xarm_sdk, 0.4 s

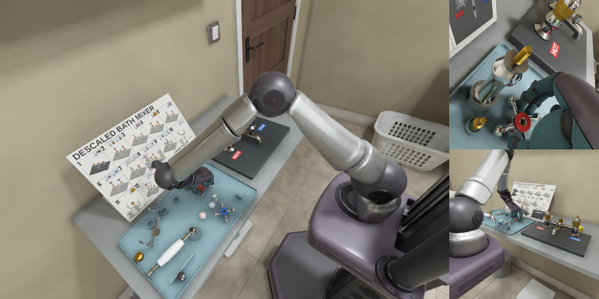R 532 213 845, 0 0 -100, 10 -100 0, 37, tips 15 21 124, 23 73 126, 6 73 126, -10 40 66, -22 39 59. Base. Camera 121 470 1504, 50 -50 -71, -76 -65 -9
arm.set_servo_cartesian([532.0, 212.8, 845.2, -179.9, -0.3, 5.7])
arm.set_gripper_position(324)
arm.move_thumb(14.9, 21.4, 124.0)
arm.move_index(23.4, 73.0, 125.8)
arm.move_middle(6.1, 73.1, 125.7)
arm.move_ring(-9.9, 40.3, 66.0)
arm.move_little(-21.6, 39.3, 59.1)
base.move(0.0, 0.0, 0.0)

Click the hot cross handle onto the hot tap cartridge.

arm.set_servo_cartesian([532.0, 212.7, 845.3, -179.9, -0.2, 5.7])
arm.set_gripper_position(229)
arm.move_thumb(14.9, 25.4, 125.0)
arm.move_index(23.4, 65.9, 125.3)
arm.move_middle(6.1, 67.1, 125.7)
arm.move_ring(-10.0, 40.6, 65.5)
arm.move_little(-21.4, 39.3, 59.2)
base.move(-0.1, -0.1, 0.0)
